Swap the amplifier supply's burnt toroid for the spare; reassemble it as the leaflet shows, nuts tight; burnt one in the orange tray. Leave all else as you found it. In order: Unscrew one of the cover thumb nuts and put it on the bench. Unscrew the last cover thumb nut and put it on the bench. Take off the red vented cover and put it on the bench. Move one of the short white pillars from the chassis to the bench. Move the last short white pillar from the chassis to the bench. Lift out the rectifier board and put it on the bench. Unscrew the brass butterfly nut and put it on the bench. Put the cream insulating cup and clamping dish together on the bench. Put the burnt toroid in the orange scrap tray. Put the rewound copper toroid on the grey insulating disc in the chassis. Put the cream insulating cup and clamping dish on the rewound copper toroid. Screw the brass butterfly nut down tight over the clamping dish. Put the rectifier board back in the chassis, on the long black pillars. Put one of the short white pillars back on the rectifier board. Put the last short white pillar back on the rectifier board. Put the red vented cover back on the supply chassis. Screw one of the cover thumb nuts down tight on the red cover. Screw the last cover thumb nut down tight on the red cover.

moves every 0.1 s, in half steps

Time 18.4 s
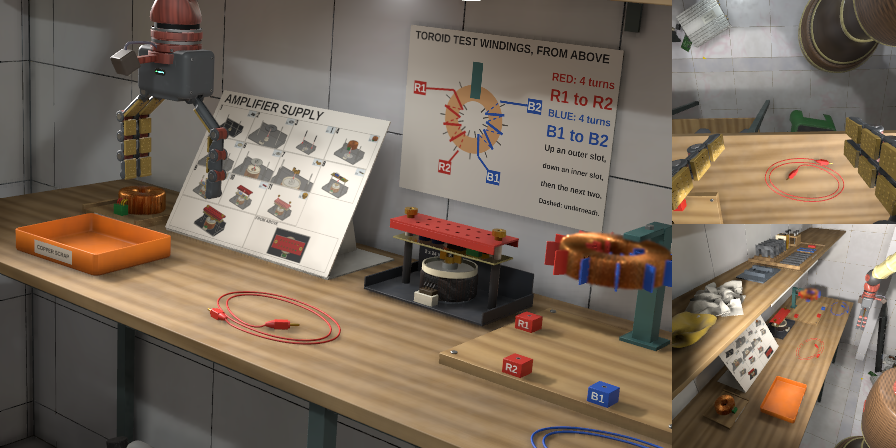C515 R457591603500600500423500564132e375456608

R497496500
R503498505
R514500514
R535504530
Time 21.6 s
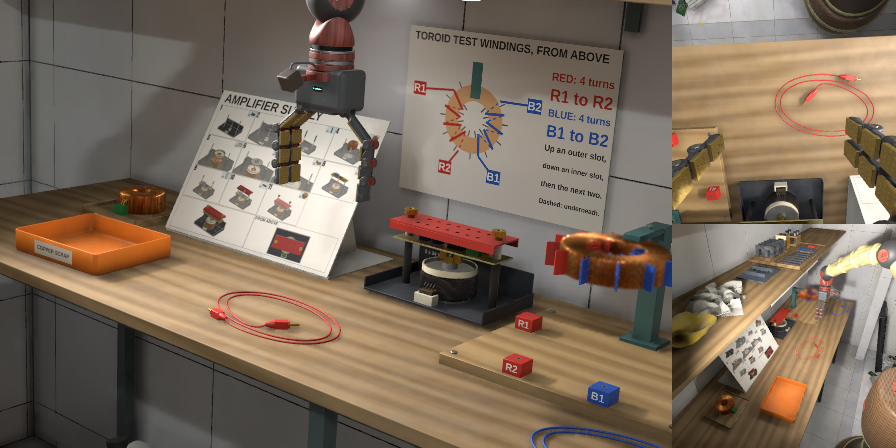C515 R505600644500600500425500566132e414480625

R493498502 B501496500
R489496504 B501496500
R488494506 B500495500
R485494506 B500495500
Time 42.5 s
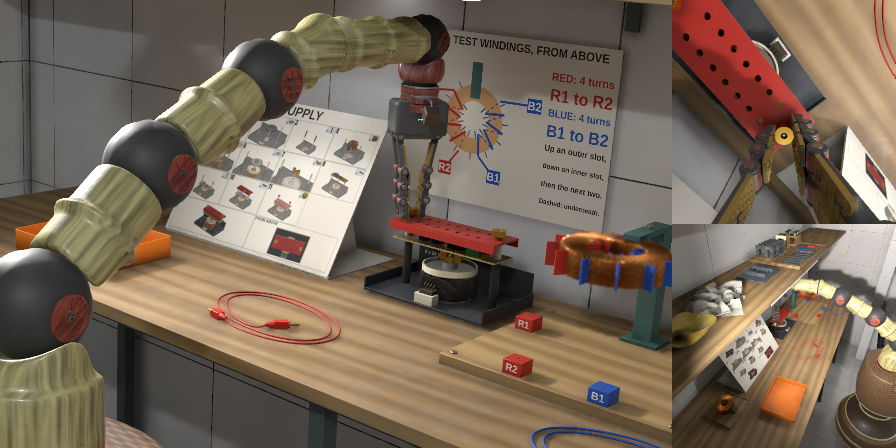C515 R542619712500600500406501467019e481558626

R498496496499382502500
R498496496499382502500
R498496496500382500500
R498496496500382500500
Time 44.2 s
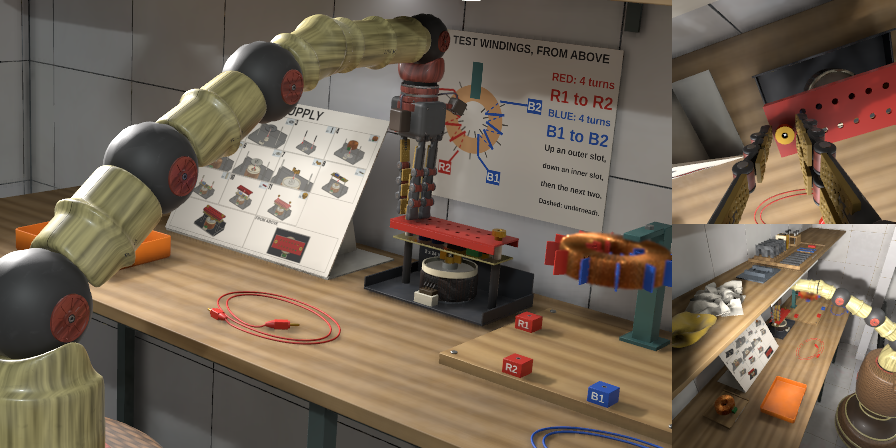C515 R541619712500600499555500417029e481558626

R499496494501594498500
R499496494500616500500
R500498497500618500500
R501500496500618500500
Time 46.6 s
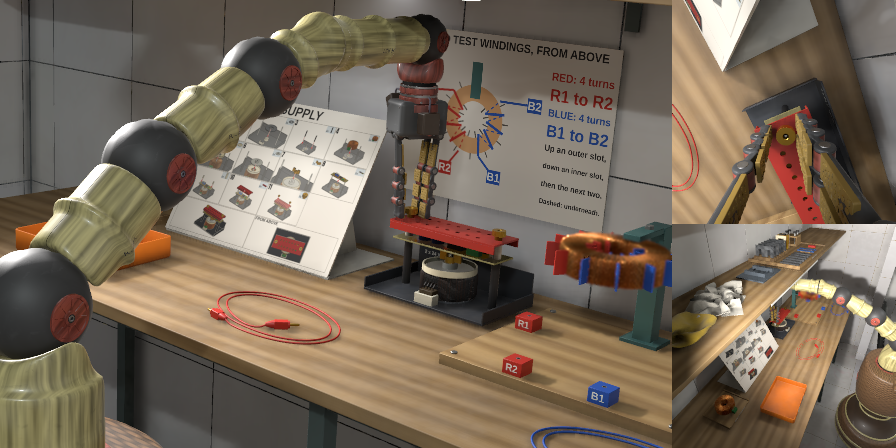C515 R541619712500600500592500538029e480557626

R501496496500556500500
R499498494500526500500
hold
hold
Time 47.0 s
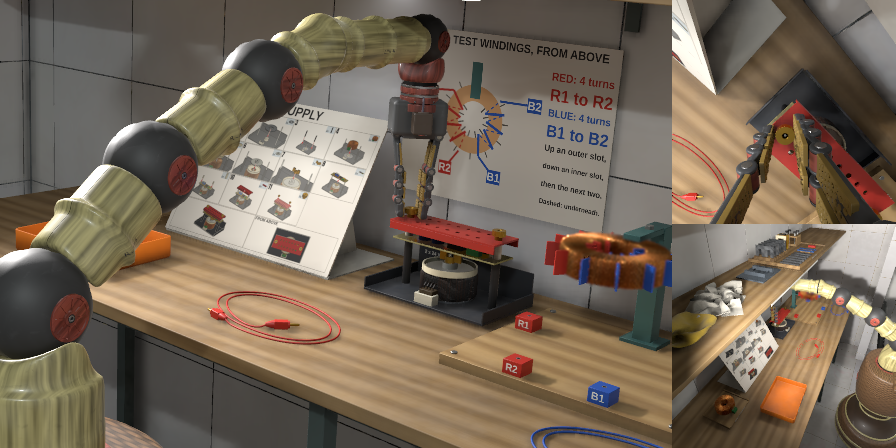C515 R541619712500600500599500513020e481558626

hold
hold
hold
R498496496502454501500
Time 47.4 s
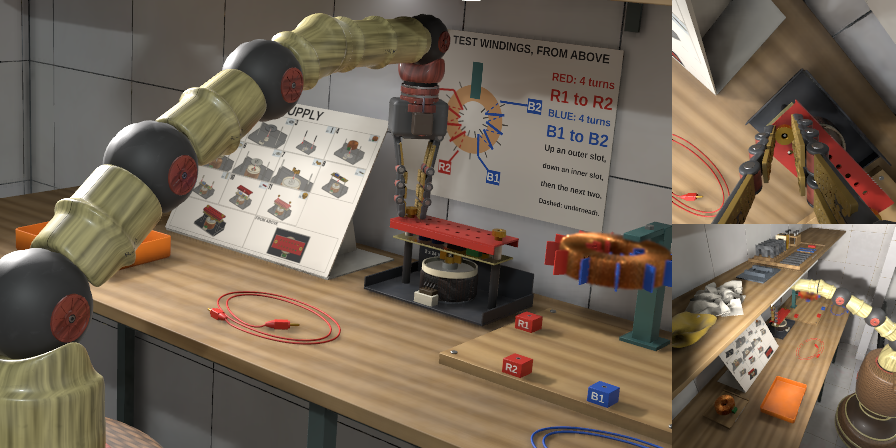C515 R541619712500600500599500513019e481558626

R498496496502408501500
R498496496502384501500
R498496496500382500500
R498496496500380500500
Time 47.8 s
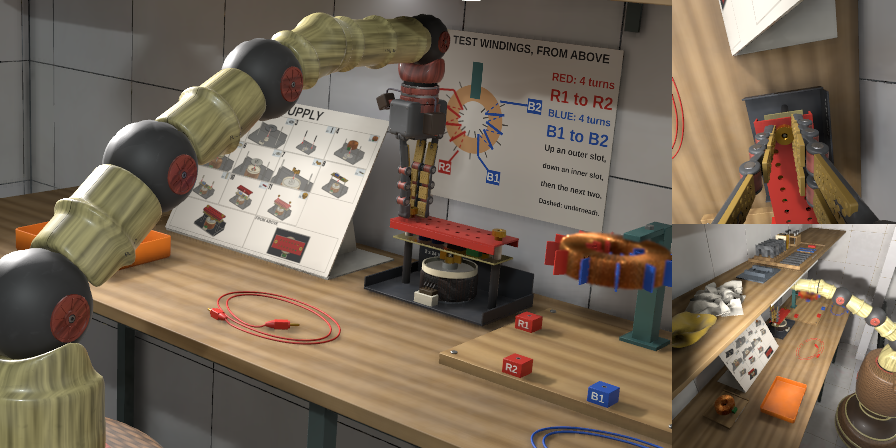C515 R542619712500600500566500575019e481557626

R498496496502382501500
R498496496500382503500
R498496496499382502500
R498496496500382500500
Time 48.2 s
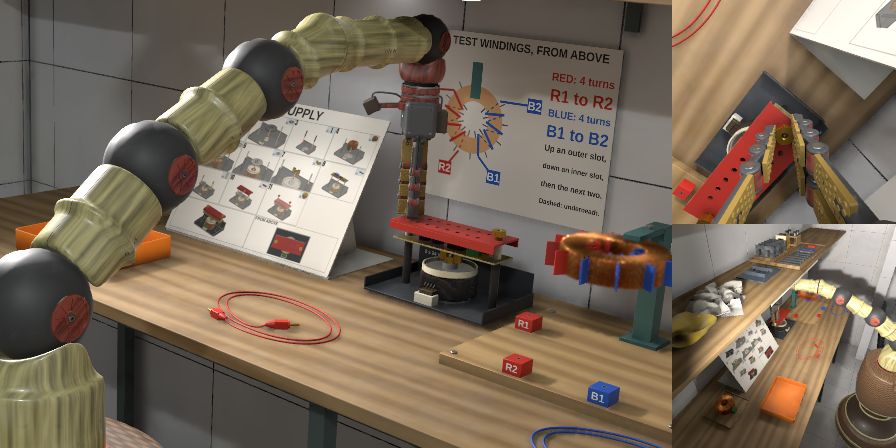C515 R542619712500600500488500599019e481557626

R498496496500382500500
R498496496500380500500
R498496496499380502500
R498496496499382502500
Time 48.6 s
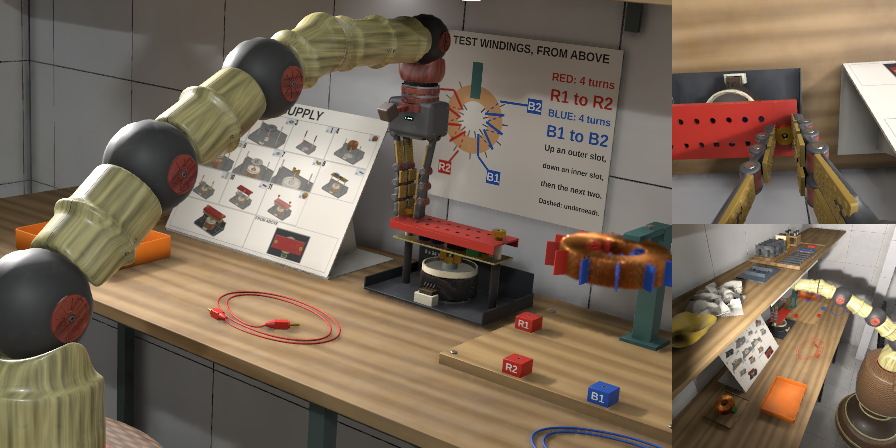C515 R542619712500600500418500557019e481557626

R497496495500382500500
R497496495502382501500
R497496495500382500500
R497496495499382502500
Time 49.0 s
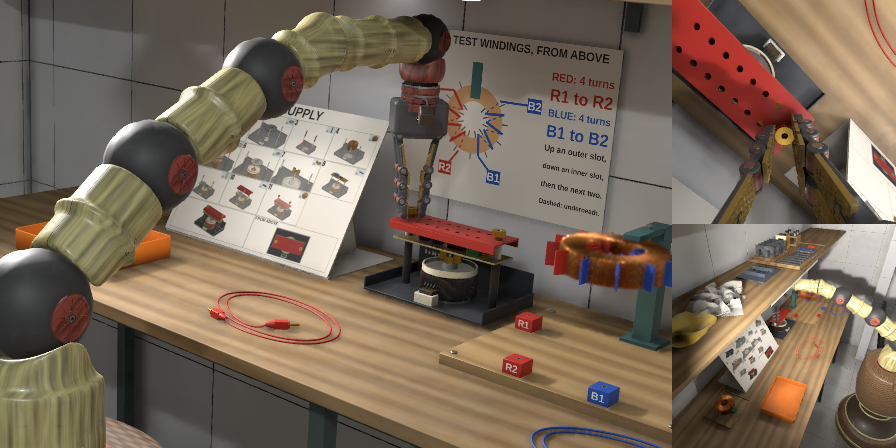C515 R542619712500600500403501478019e481557625

R497496495499382502500
R497496495500382500500
R497496495500380500500
R497496495499380502500
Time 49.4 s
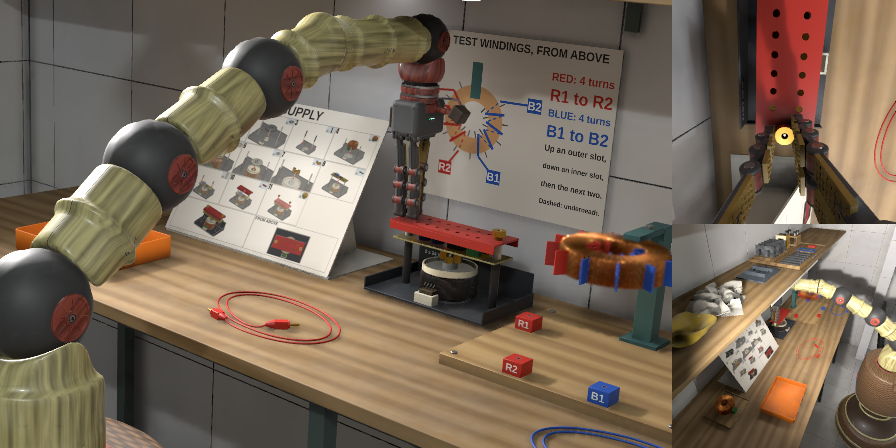C515 R542619712500600500442500418019e480557625

R497496495499382502500
R497496495499382502500
R497496495500386500510
R497496495500412500500
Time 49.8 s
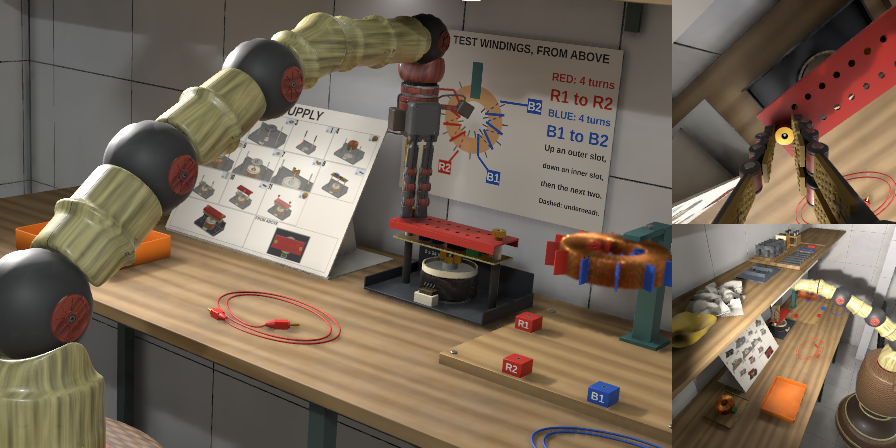C515 R541619712500600500532500405019e480557626

R497496495500444500500
R498496496499474502500
R498496496
hold
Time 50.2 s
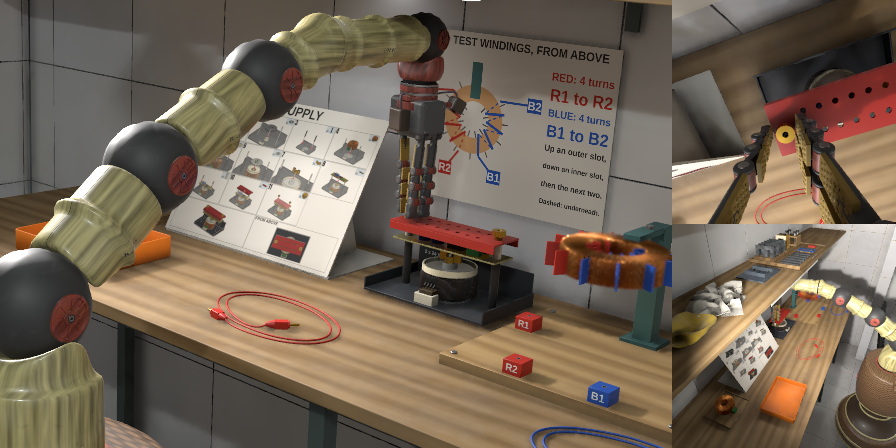C515 R541618712500600500555500417029e481558626

hold
hold
hold
hold
R499498494501546498500
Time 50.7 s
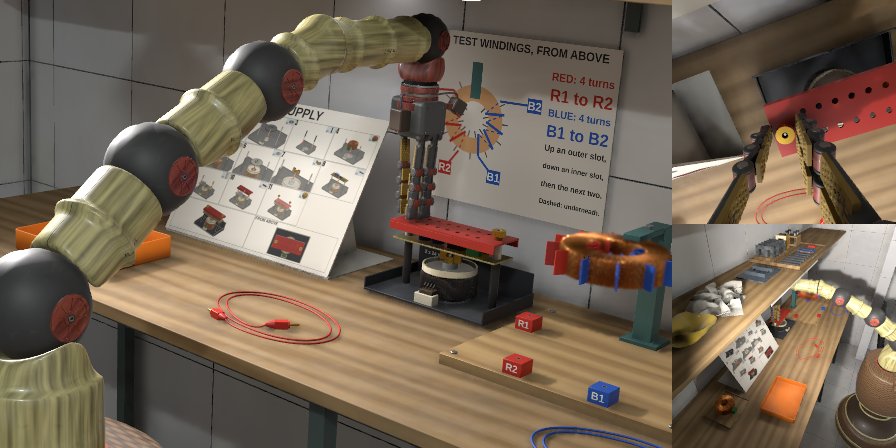C515 R541619712500600500555500416029e481558626

R499498494501592498500
R499496494500616500500
R500496497500618500500
R500498497500618500500
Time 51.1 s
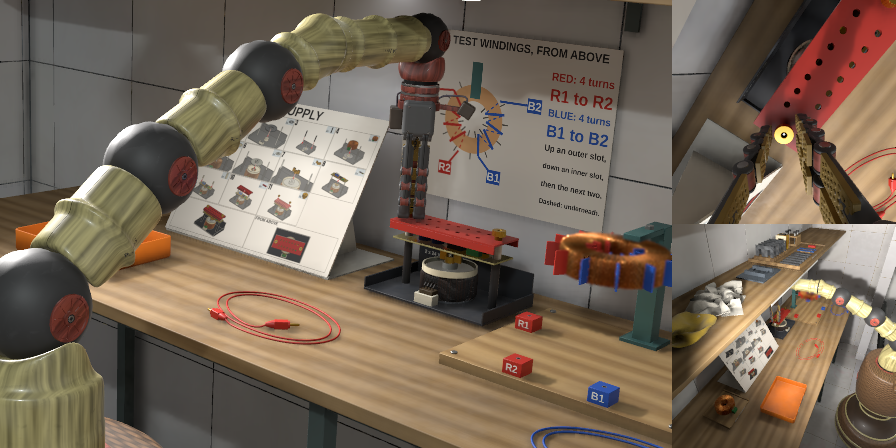C515 R541619712500600500486500401029e481558626

R498496496501618498500
R499496494501618498500
R499496494500618500500
R499498494500618500500
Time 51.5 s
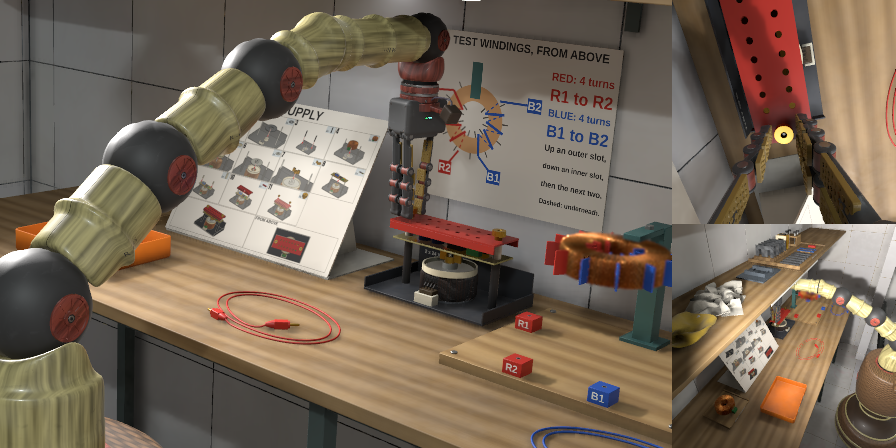C515 R541618712500600500417500444029e481558626

R499500494500618500500
R498496493500618500500
R498496493500620500500
R499496494500620500500
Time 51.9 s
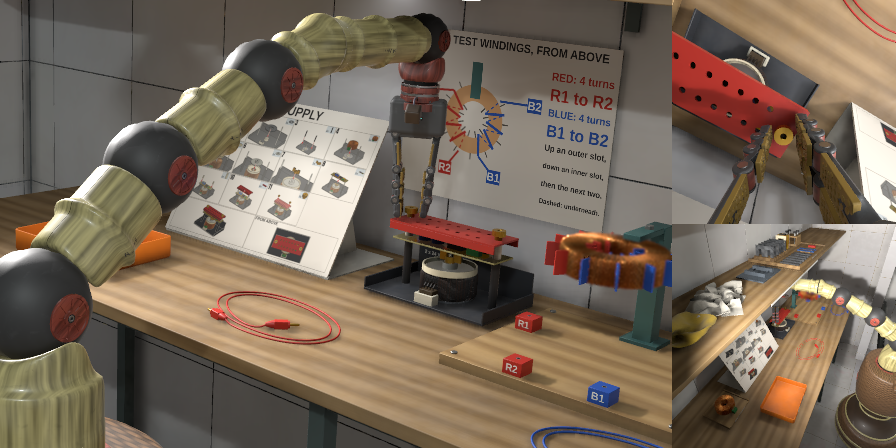C515 R541618712500600500403500525029e481558626

R499498494500618500500
R499498494501618498500
R498498496501618498500
R497496495500618500500
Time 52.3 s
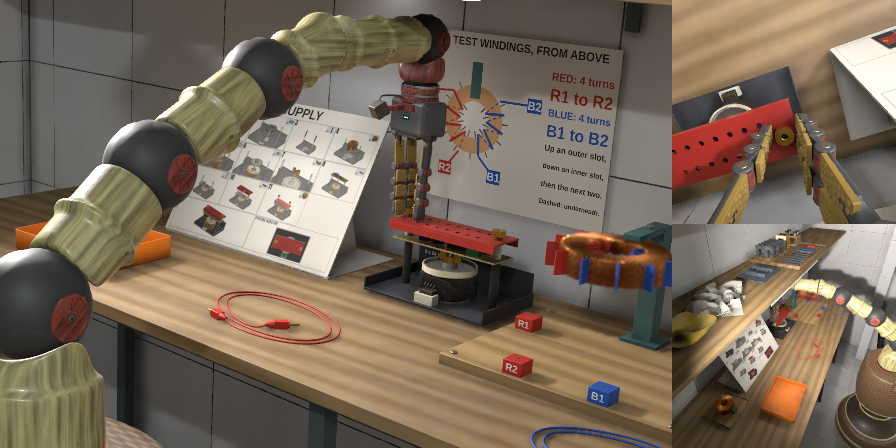C515 R542619712500600500454500589029e481557625

R498496496500618500500
R498498496500618500500
R498496496501618498500
R498496496501618498500
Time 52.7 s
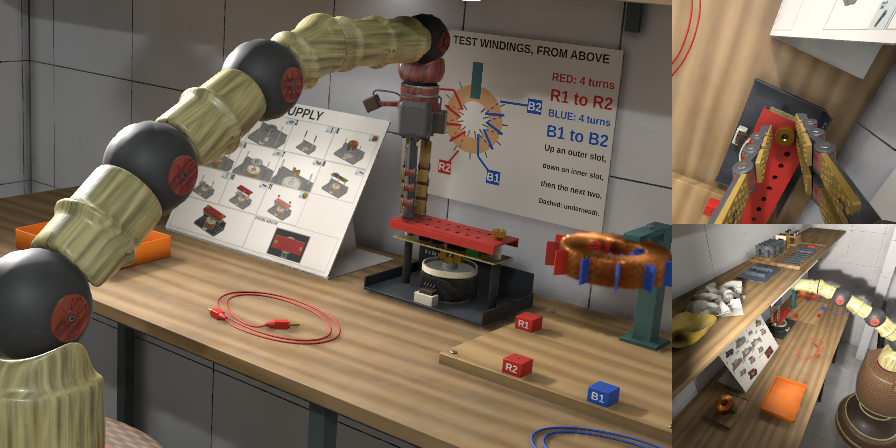C515 R541619712500600500525500597029e481557626

R498496496501618498500
R498498496500618500500
R498498496502614501481
R500496497502588501500
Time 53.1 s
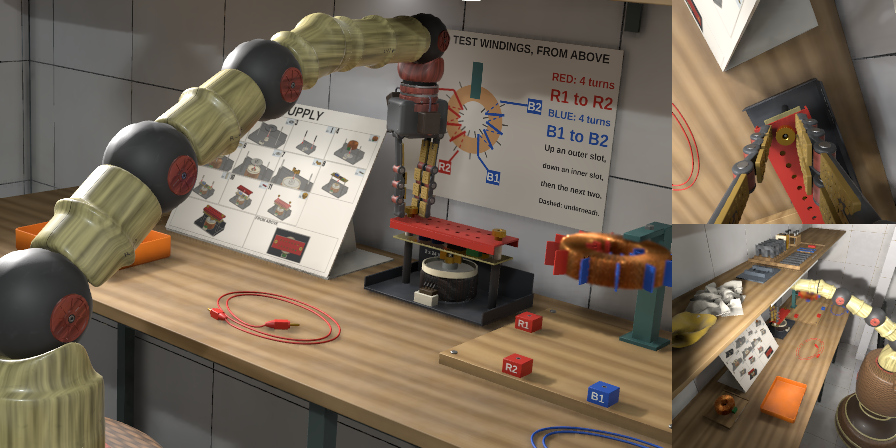C515 R541619712500600500592500538029e481558626

R499496494500556500500
R499496494500526500500
R498498496
hold
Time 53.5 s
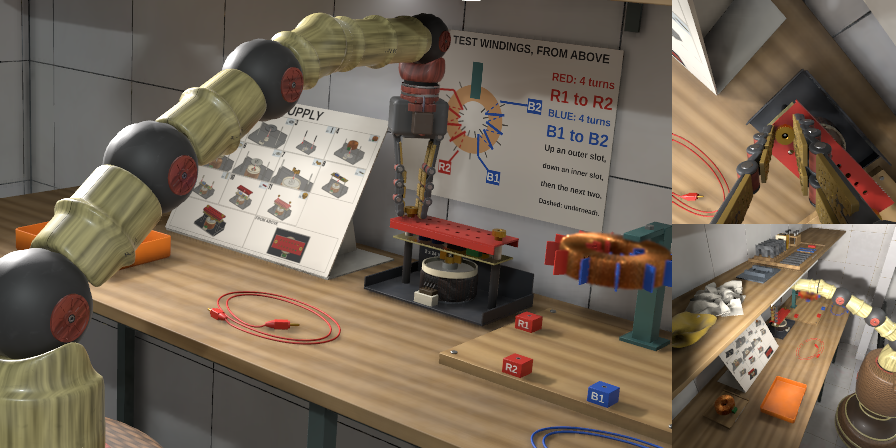C515 R542619712500600500599500513020e481558626

R497496495500500500500
hold
hold
R497496495500452500500
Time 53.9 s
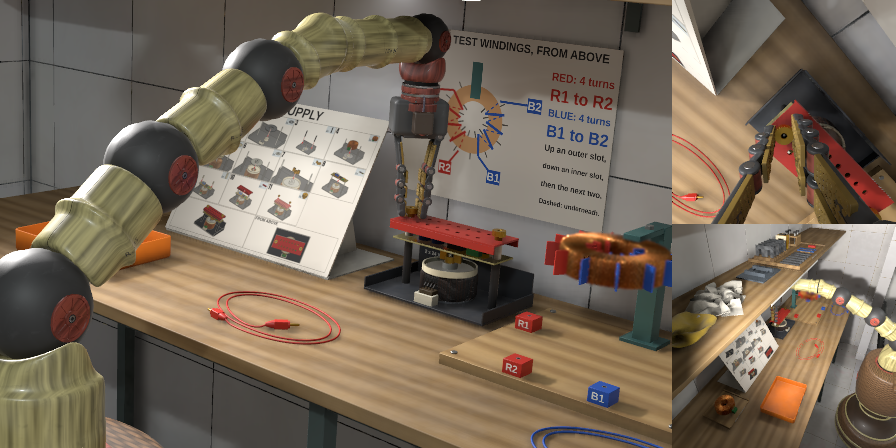C515 R542619712500600500599500513019e481557626

R497496495500406500500
R497496495500382500500
R497496495500380500500
R497496495500380500500
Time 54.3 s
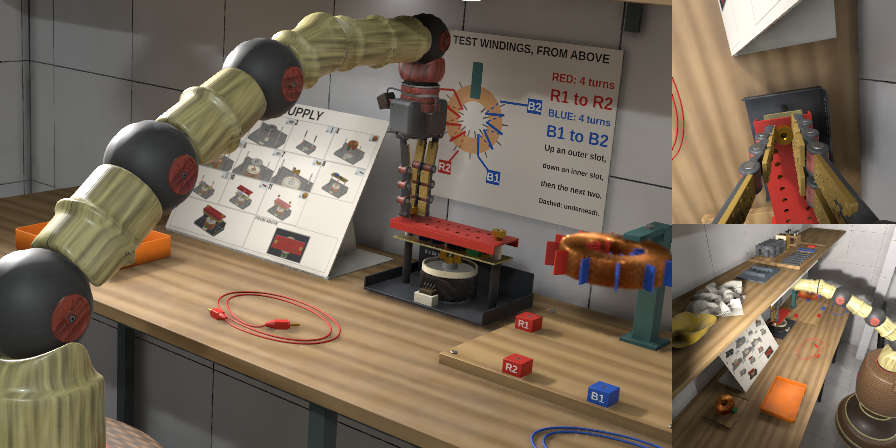C515 R542619712500600500574500568019e481557626

R497496495500380500500
R497496495500380500500
R497496495499380502500
R497496495499380502500
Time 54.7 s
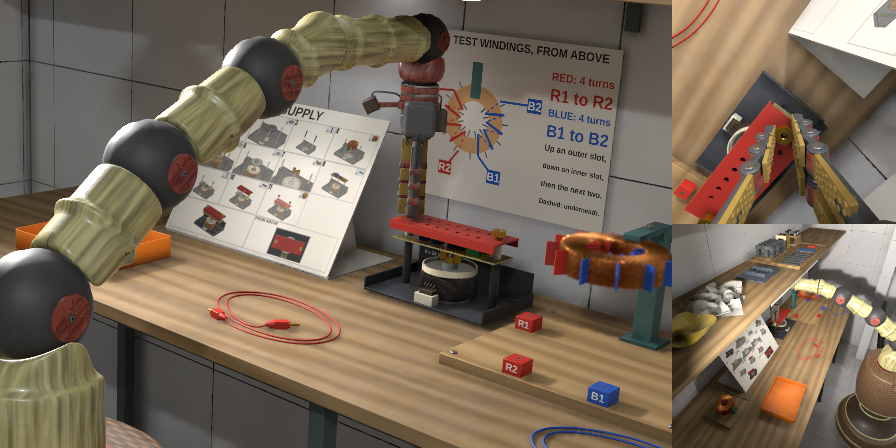C515 R542619712501600500489500599019e480557625

R498496493499380502500
R498496493499380502500
R499496494499378502500
R498496496499378502500
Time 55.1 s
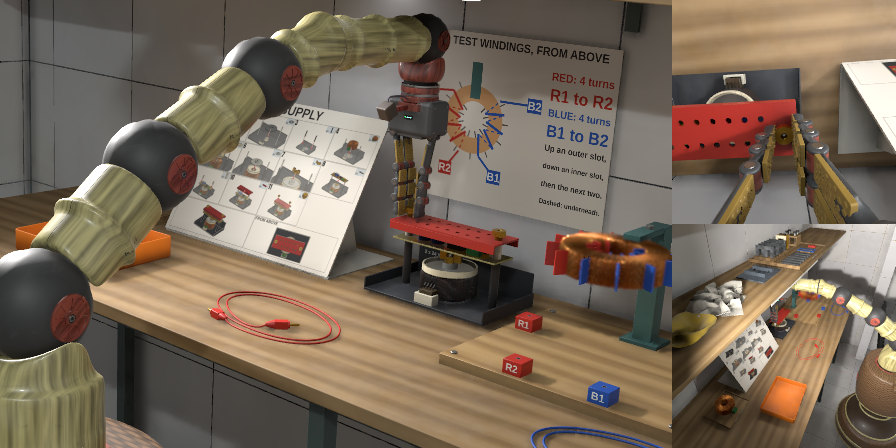C515 R542619712500600500418500558019e481557625

R498496496500380500500
R498496496500382500500
R498496496500382500500
R498496496500382500500
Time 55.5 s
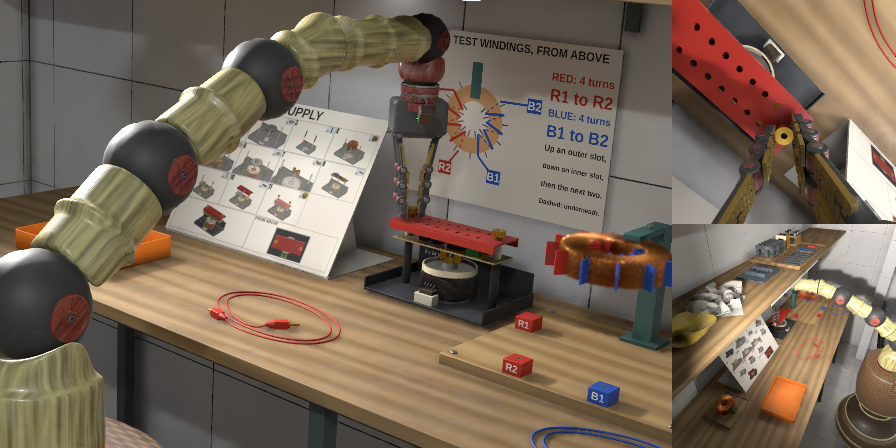C515 R542618712500600500403500478019e481557626

R498496496499382502500
R498496496499382502500
R498496496500380500500
R498496496502380501500
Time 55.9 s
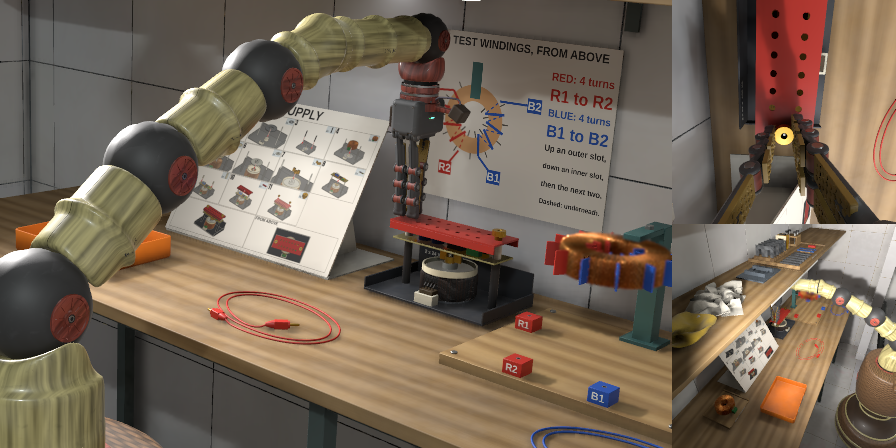C515 R542618712500600500452500413019e481558626

R498496496500382500500
R498496496500382500500
R498496496500386500510
R498496496500412500500
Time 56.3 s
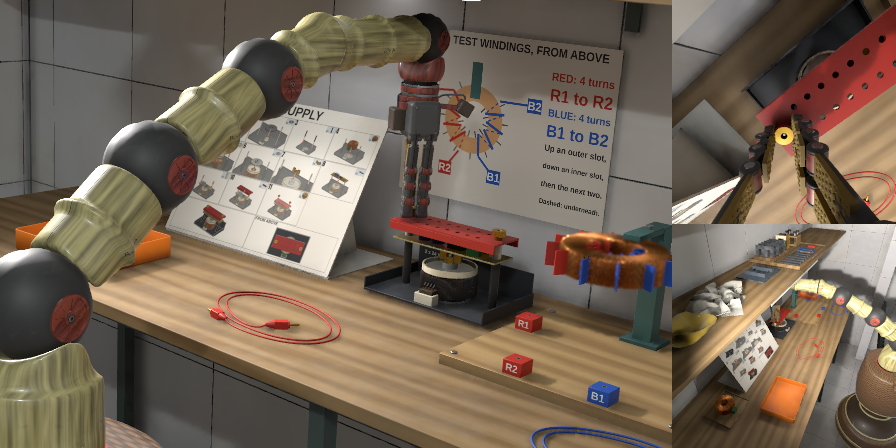C515 R542618712500600500522500403019e481557626

R497496497500444500500
R497496497500474500500
hold
hold
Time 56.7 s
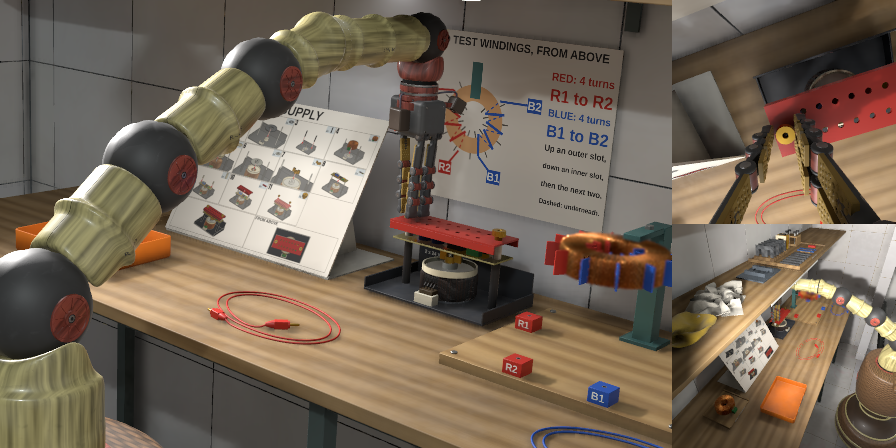C515 R541618713500600500555500417029e480557626

R501498493499500502500
R501498493
hold
hold
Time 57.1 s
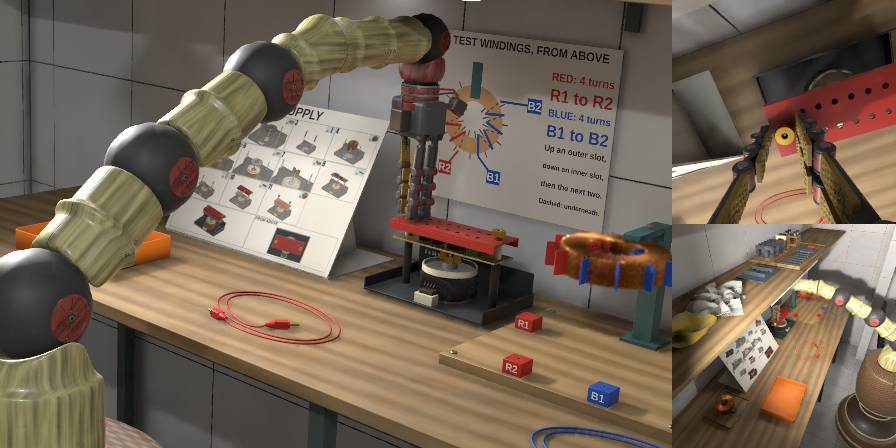C515 R541618712500600500555500417029e481558626

hold
hold
R498496496501546498500
R498496496501594498500
R499496494501616498500
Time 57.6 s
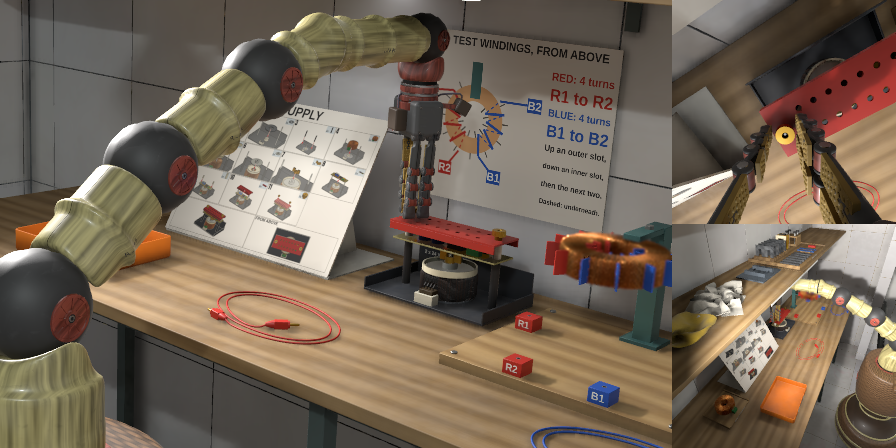C515 R541618712500600500527500404029e481557626

R501498496500618500500
R501498496500618500500
R499498494500618500500
R499496494500618500500
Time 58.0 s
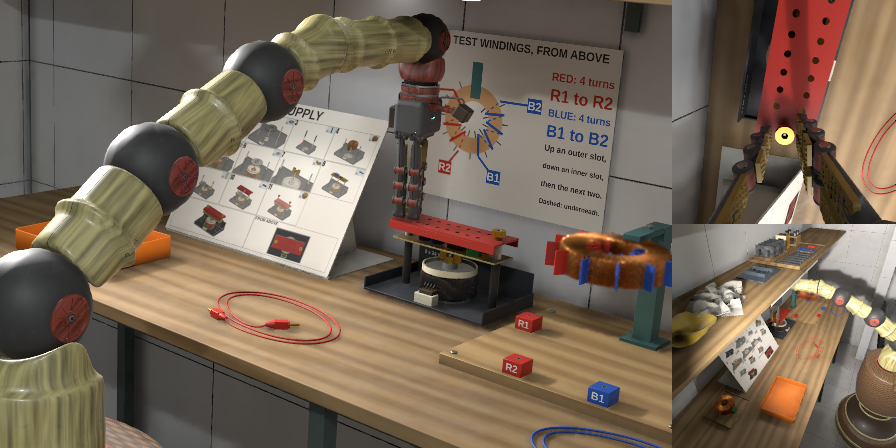C515 R542619712500600500447500415029e481558626

R499496494500620500500
R499498494501618498500
R499498494501618498500
R497494495500618500500
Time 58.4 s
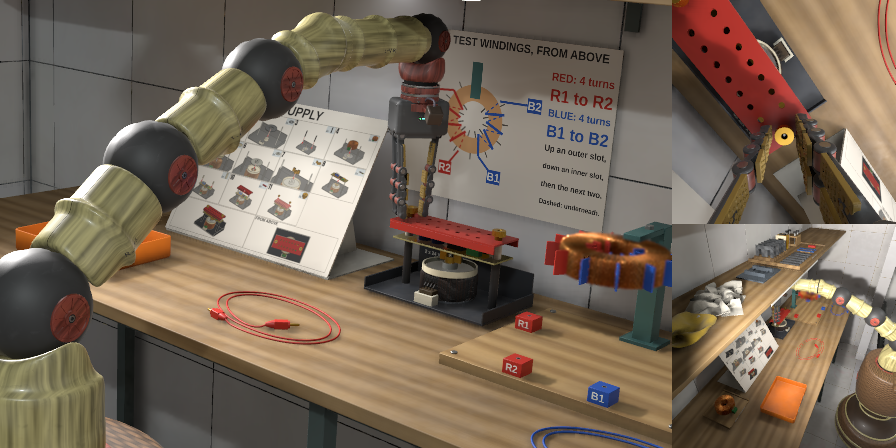C515 R542619712500600500404500473029e481557626

R498498496500618500500
R499500494500618500500
R499498494500618500500
R498494493500618500500
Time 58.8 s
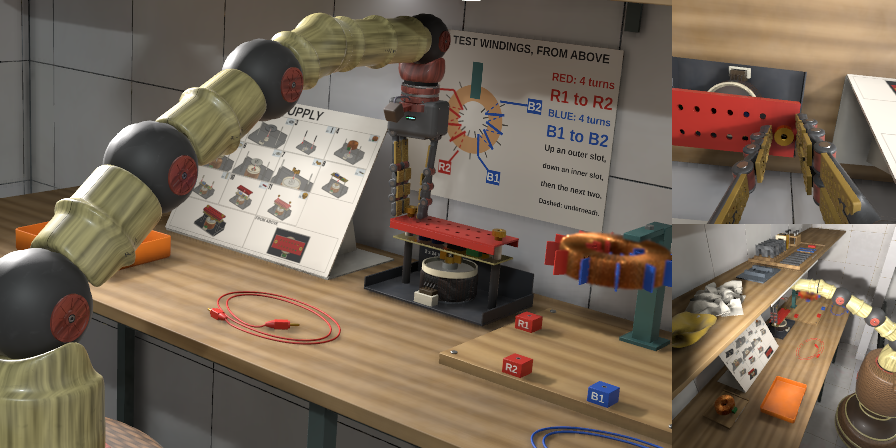C515 R542618712500600500421500562029e481558626

R498496496500618500500
R498498496501618498500
R498498496501618498500
R497496495500618500500
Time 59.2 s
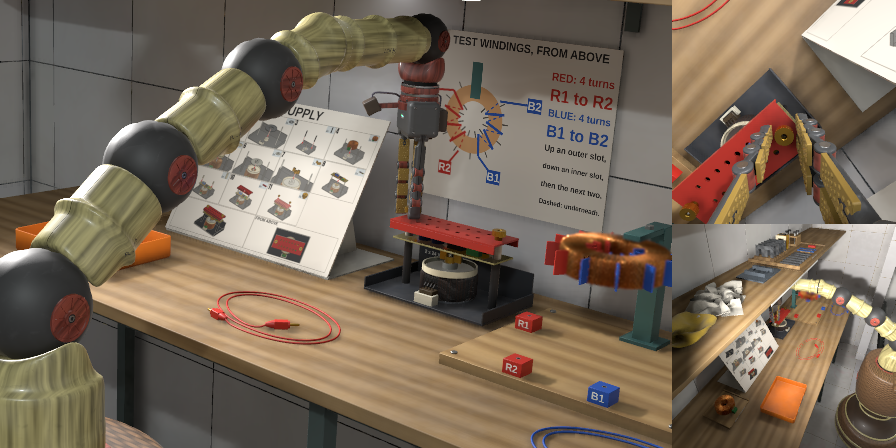C515 R542619712500600500483500598029e481557626

R498496496500620500500
R498498496500620500500
R498498496501618498500
R498496496501618498500
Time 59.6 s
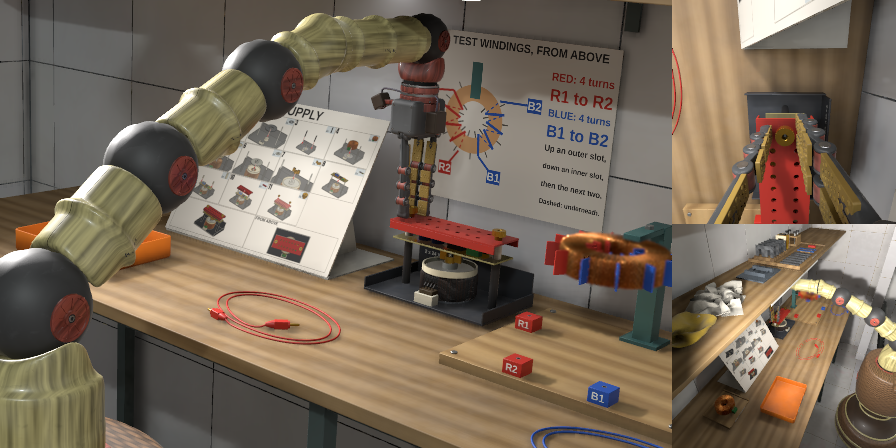C515 R541619712500600500570500572029e481557626

R498496496501612498481
R499496494500588500500
R499498494500556500500
R499498494500526500500
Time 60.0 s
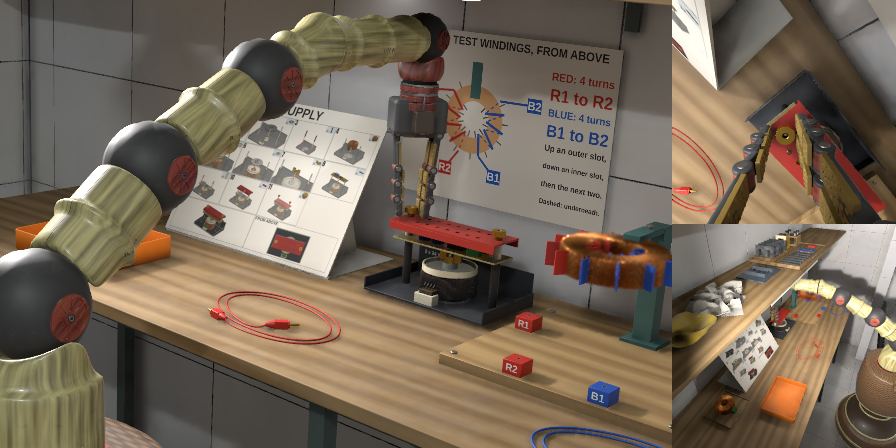C515 R541618712500600500599500517029e481558626

R498496496
R498496496500502500500
hold
hold
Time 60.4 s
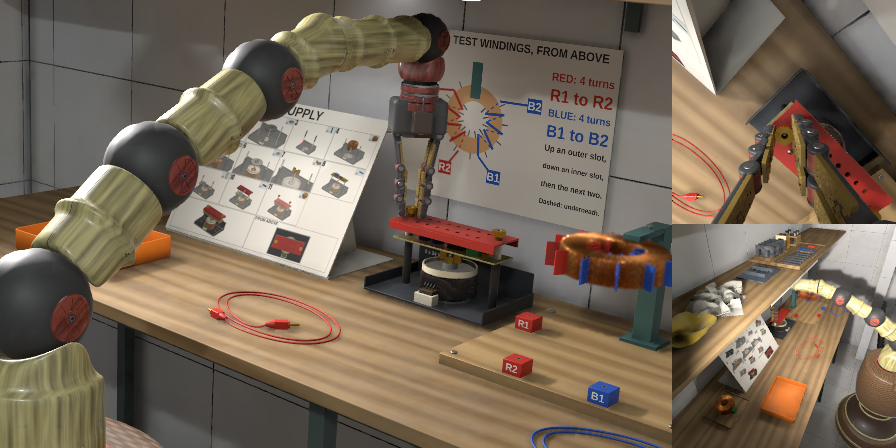C515 R541618712500600500599500513019e481558626

hold
R498496496502452501500
R498496496502406501500
R497496495502382501500
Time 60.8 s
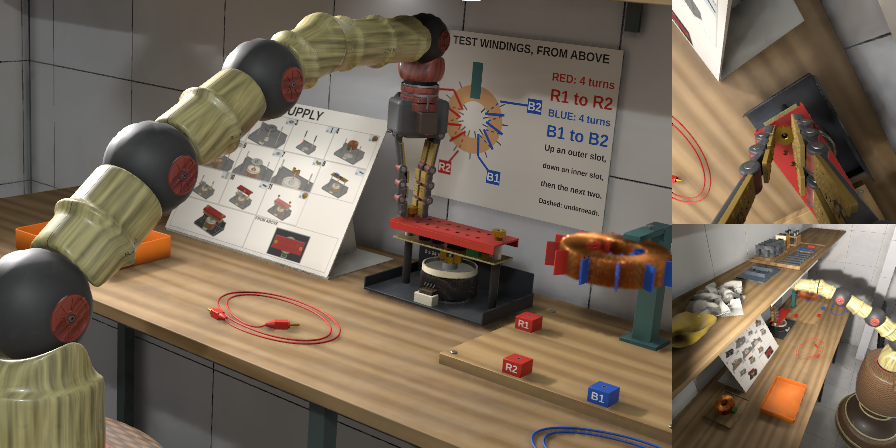C515 R541618712500600500591500543019e481557626

R497496495502382501500
R498496496502382501500
R498496496499382502500
R498496496499382502500
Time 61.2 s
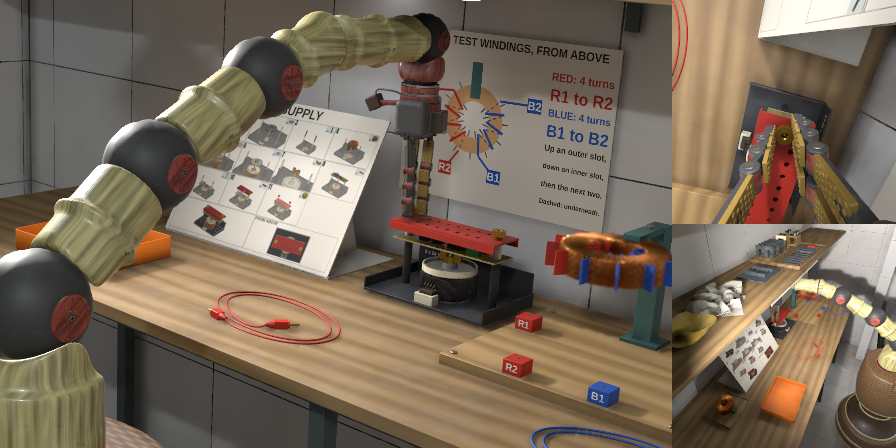C515 R542618712500600500529500596019e481557626

R498496496500382503500
R498496496502382501500
R498496496500380500500
R498496496500380500500
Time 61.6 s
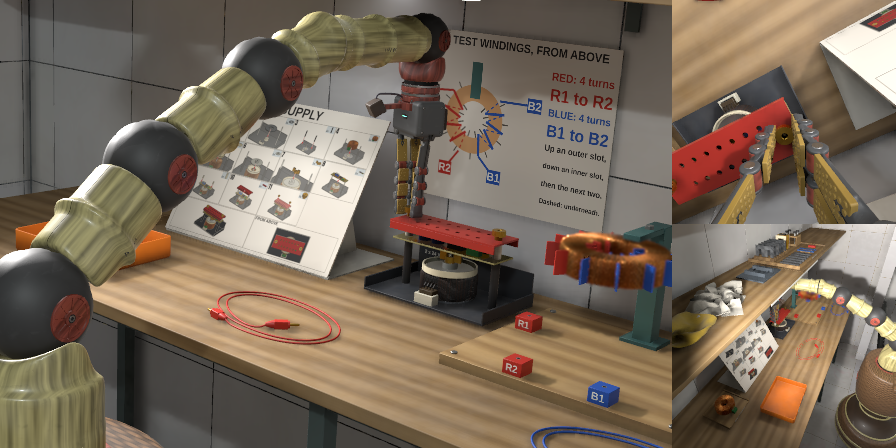C515 R542618712500600500448500586019e481557625

R498496496499382502500
R497496495499382502500
R497496495500382500500
R497496495500382500500
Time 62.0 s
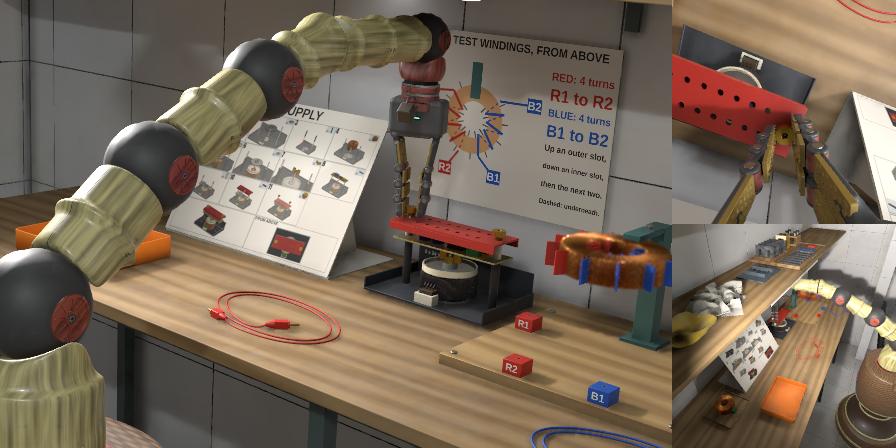C515 R542618712500600500402500519019e481557626

R497496495499382502500
R497496495499382502500
R497496495499382502500
R497496495500380500500
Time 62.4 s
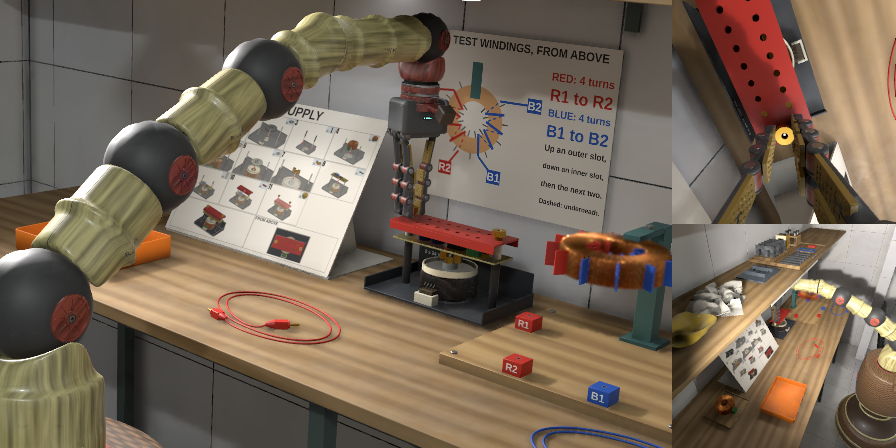C515 R542618712500600500420500440019e481557626

R497496495499380502500
R497496495499382502500
R497496495499382502500
R497496495500382500500
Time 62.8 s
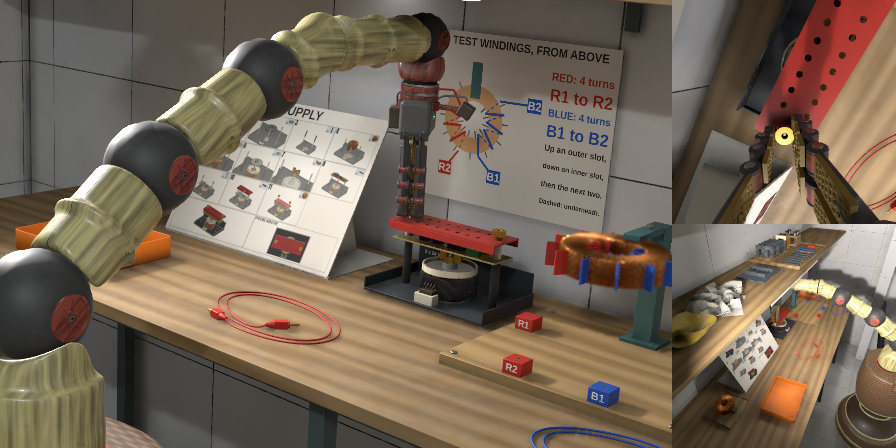C515 R542618712500600500481500402019e481557626

R497496495502386501510
R497496495499412502500
R497496495499444502500
R497496495500474500500
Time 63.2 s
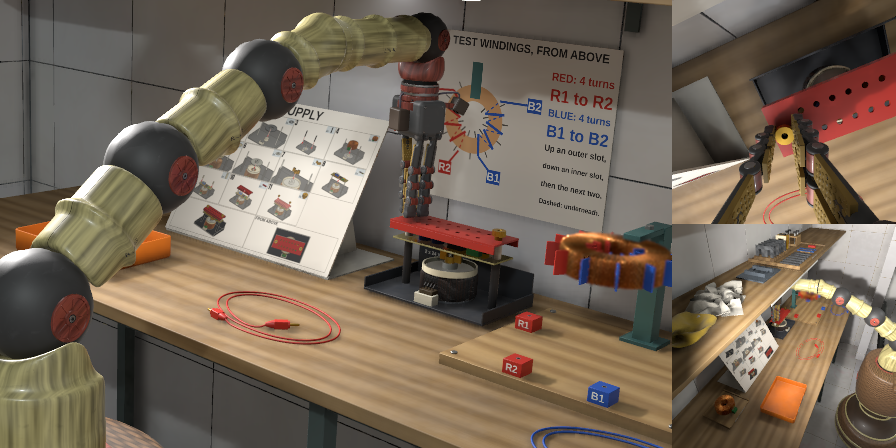C515 R541618712500600500552500414019e481558626

hold
hold
hold
hold
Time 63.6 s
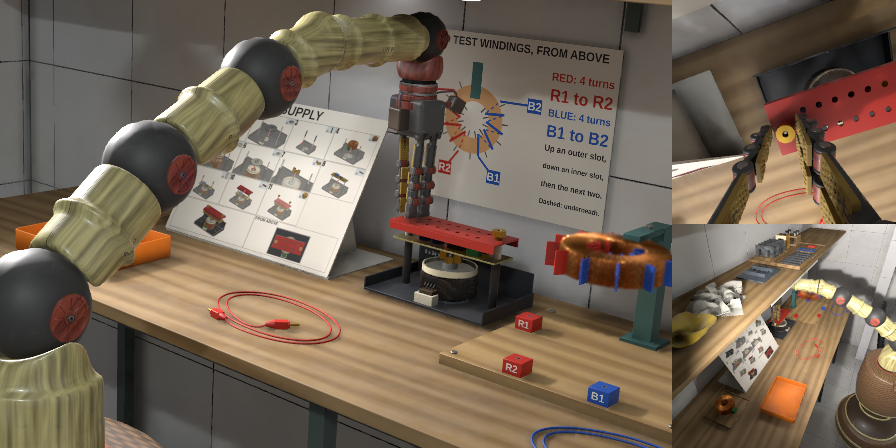C515 R541618712500600500555500416029e480557626

hold
hold
R501496496500546500500
R501498496500592500500
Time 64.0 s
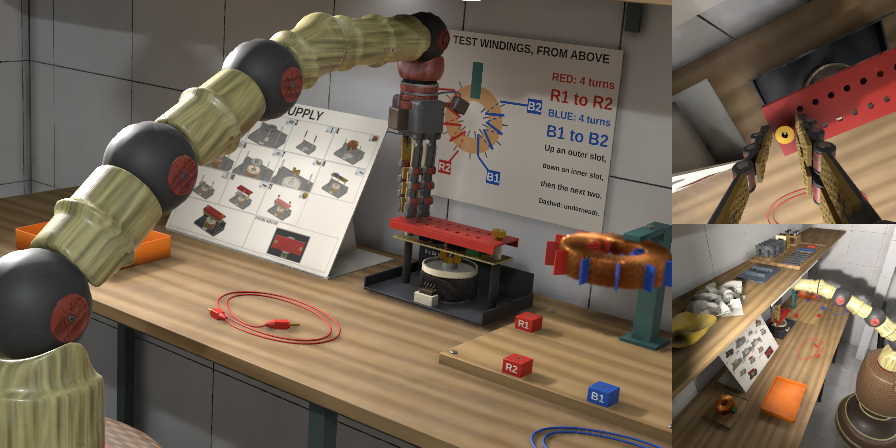C515 R541618712500600500537500407029e481558626

R500498497500616500500
R498496496501618498500
R498496496501618498500
R499496494500618500500
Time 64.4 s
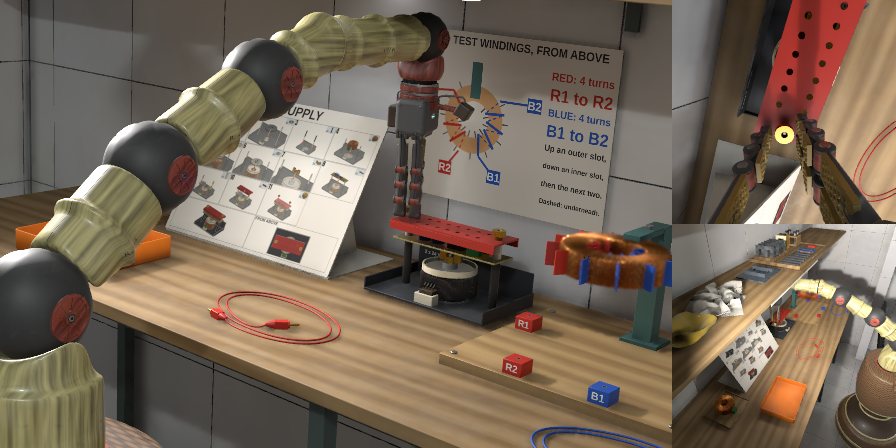C515 R541618712500600500456500410029e481557626

R499498494500618500500
R501498496500618500500
R499496494501618498500
R499496494500618500500
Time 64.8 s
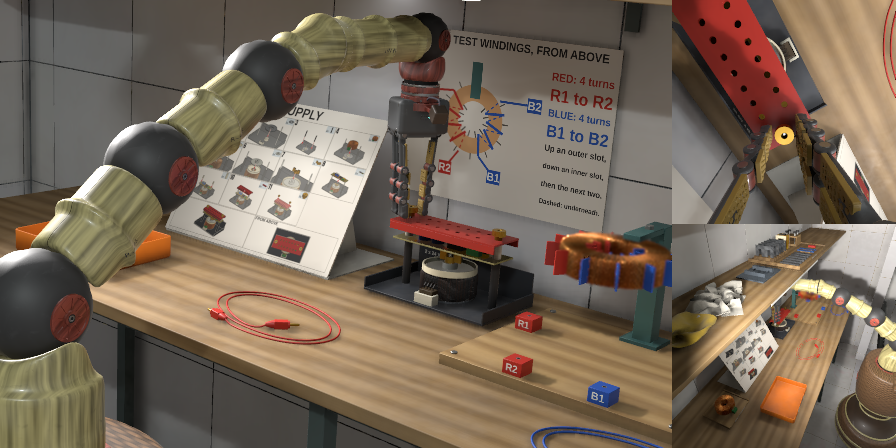C515 R542618712500600500404500473029e481558626

R498496493500618500500
R499498494500618500500
R499496494501618498500
R499496494501618498500
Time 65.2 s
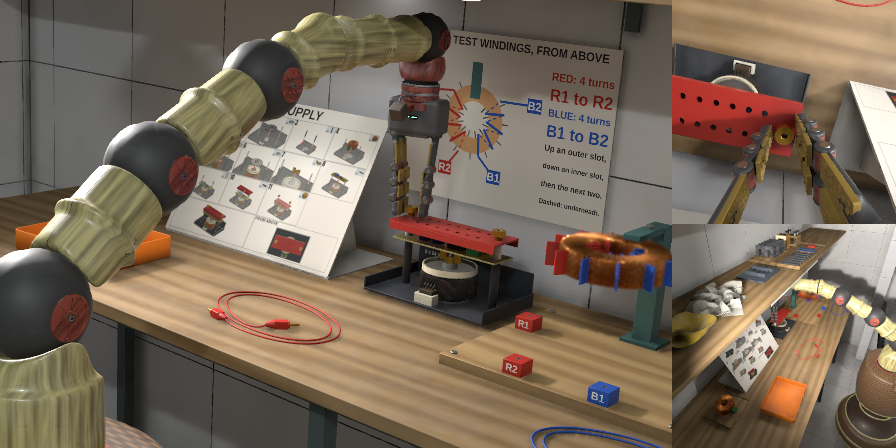C515 R542618712500600500415500553029e481558626

R497496495500618500500
R497498495500620500500
R498498496500620500500
R498498496500618500500
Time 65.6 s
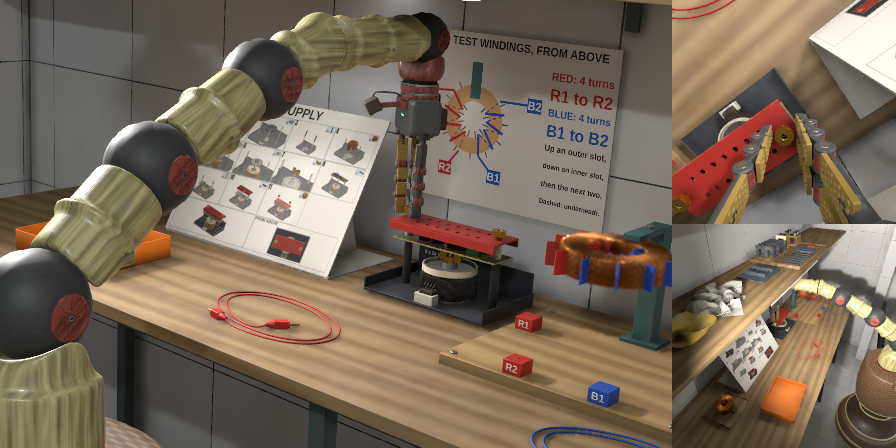C515 R541618712500600500483500599029e481558626

R498498496500618500500
R498498496501618498500
R498496496501618498500
R497494495501618498500
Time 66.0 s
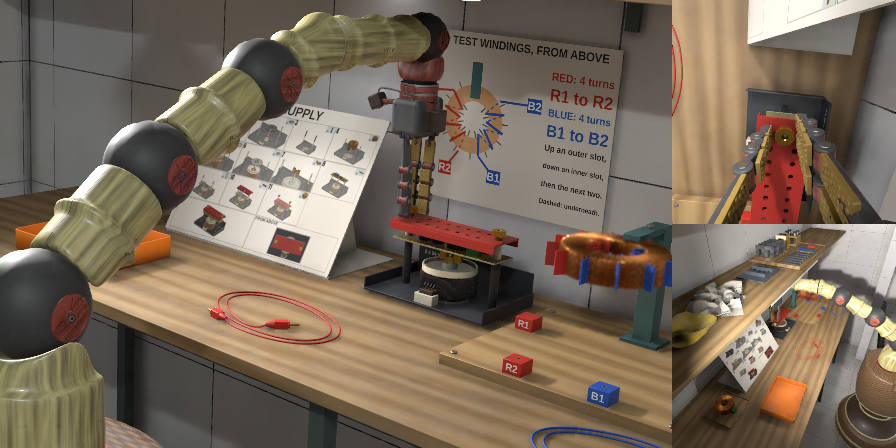C515 R541618712500600500562500579029e481557626

R499496494500618500500
R498498496500618500500
R500498497500618500500
R498498496501614498481
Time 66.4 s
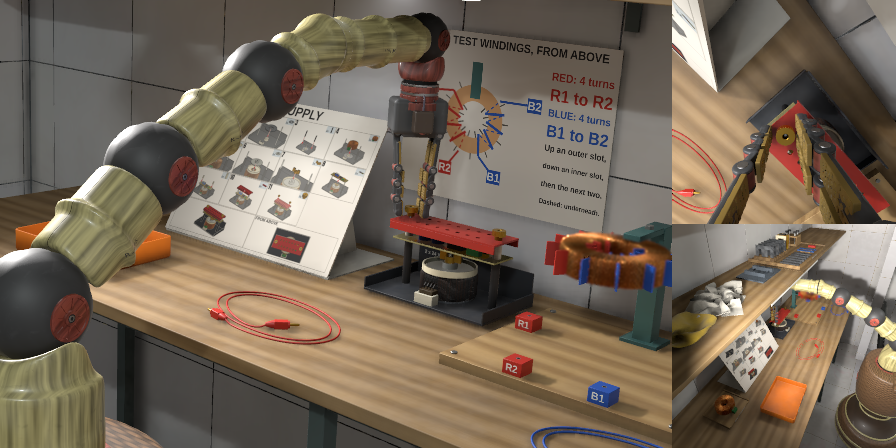C515 R541618712500600499600500507029e481558626

R498496496501588498500
R499496494501556498500
R498496496500526500500
hold
